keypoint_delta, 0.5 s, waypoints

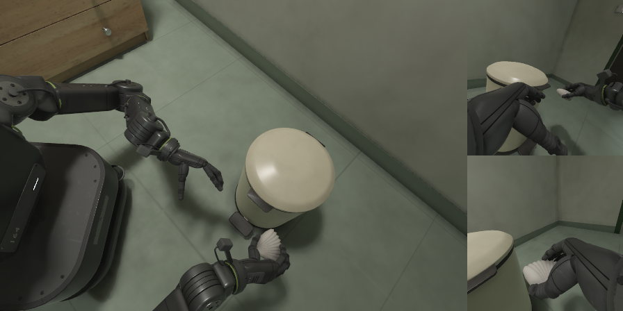R 135 588 37, 36 67 65, 91 -9 -40, 51, tips 14 9 105, 17 69 105, 4 77 105, -11 80 102, -23 76 91. L -37 557 157, 26 50 -83, -97 10 -24, 81, tips 12 11 103, 18 -88 105, 3 -89 106, -11 -90 102, -24 -88 86. Camera 925, 7 90 42, 100 -8 0

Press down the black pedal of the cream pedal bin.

R506473491524494496495498502t499510499i500499500m499494500r500498500l501499500 L510600435497506503497507501t500500501i500499500m500500500l500500500
